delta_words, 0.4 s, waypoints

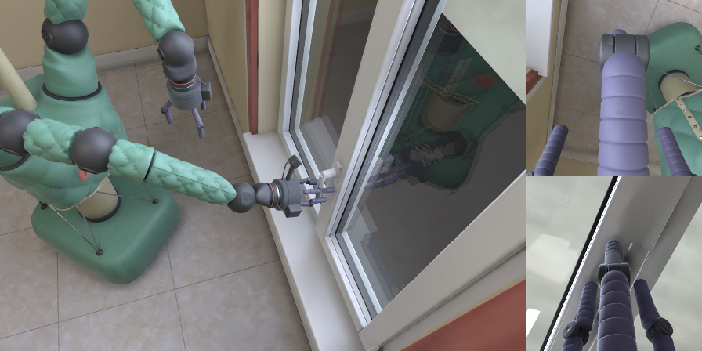R 178 909 551, 91 30 27, -39 82 42, 43. L -183 809 704, 0 100 0, -47 0 -88, 102. Camera 1644, 1 83 55, 100 -1 0

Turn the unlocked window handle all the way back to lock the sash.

R left 10 down 4 near 6 tipnear 1 open 29 L right 2 down 1 away 1 tipaway 0
